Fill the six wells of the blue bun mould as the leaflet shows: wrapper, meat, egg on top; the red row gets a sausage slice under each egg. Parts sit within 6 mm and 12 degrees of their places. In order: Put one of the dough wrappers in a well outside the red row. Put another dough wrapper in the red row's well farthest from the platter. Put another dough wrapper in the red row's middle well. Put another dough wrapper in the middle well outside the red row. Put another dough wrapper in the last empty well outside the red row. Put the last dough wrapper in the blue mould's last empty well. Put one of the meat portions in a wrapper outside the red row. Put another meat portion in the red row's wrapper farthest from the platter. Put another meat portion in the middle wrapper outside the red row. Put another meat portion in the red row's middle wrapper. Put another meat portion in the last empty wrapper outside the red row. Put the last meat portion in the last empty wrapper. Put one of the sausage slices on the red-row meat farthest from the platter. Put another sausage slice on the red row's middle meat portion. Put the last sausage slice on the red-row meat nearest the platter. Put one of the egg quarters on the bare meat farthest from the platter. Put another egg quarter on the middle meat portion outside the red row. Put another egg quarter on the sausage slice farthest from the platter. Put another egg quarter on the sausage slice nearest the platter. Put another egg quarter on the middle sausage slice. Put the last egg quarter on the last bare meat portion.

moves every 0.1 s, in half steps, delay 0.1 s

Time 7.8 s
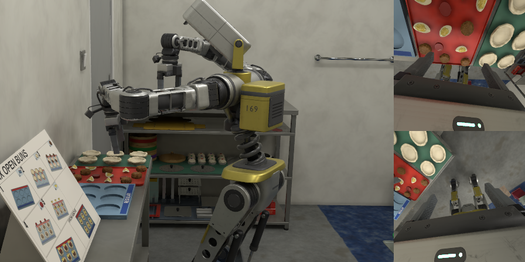C512 R473580765500600500552500586110e515535822 L431618702513598514501486599110e453567627

Re502496502 L496492526487496511500e472480532
L495494520489498511500e478478530
L495494514491498509500e484476525
L495492510491496509500e486478523
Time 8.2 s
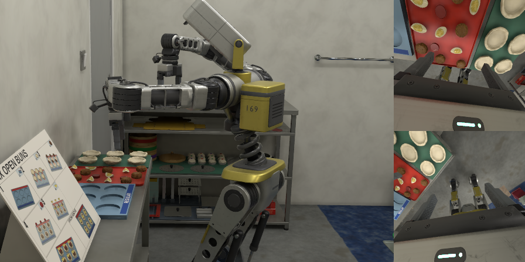C512 R473580765500600500552500586110e515535822 L431617708505600505499495600110e447563634

L494492506493496509500e489486519
L496496504494498506500e493488513
L498500502
L498498502
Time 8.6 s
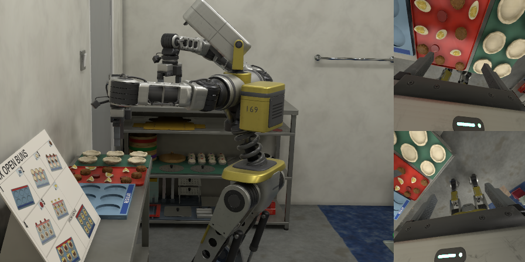C512 R473580764500600500552500586110e515535822 L430615709500600500497500600110e445559638

hold
hold
R517500519 L507510516500492500475
R539500539 L516520531500484500500
R559500560 L526528548500476500500
